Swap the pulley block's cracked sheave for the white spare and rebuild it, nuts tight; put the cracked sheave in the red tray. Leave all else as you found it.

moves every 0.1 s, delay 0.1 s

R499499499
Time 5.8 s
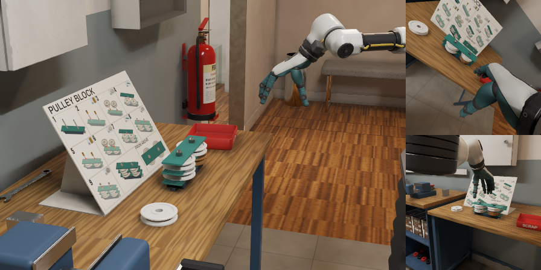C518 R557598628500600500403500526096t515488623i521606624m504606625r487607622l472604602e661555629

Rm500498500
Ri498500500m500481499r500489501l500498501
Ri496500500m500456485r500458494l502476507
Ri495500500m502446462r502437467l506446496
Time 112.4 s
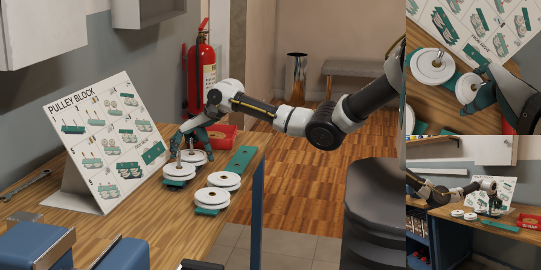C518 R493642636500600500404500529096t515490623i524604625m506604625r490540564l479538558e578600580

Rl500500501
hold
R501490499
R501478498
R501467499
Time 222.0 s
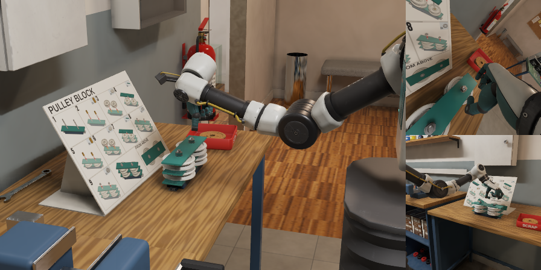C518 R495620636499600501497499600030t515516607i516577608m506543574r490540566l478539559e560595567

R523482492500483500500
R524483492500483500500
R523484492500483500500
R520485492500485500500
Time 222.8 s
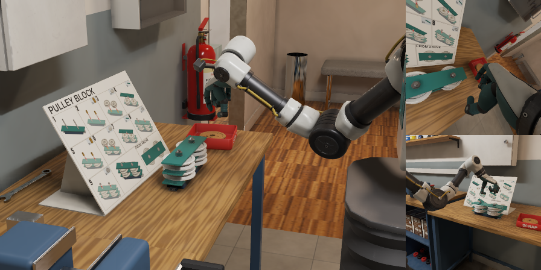C518 R509610631499600501460499591030t515516607i516577608m506543574r490540566l478539559e580604576

hold
hold
hold
hold
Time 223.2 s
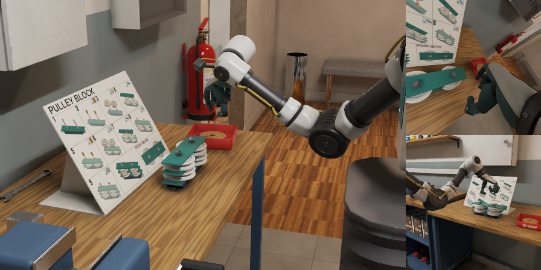C518 R509610631500600500460499592030t515516607i516577608m506543574r490540566l478539559e580604577

hold
hold
hold
hold
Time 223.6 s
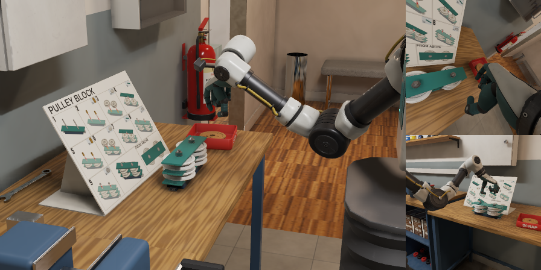C518 R509610631500600500460499592030t515516607i516577608m506543574r490540566l478539559e580604577

hold
hold
hold
hold
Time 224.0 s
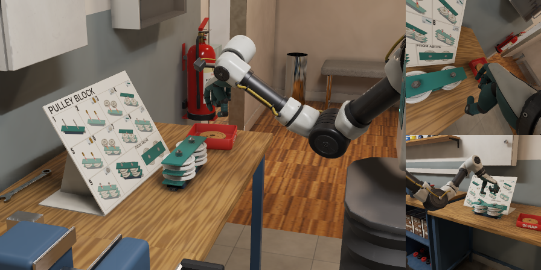C518 R509610631500600500460499592030t515516607i516577608m506543574r490540566l478539559e580604577

done
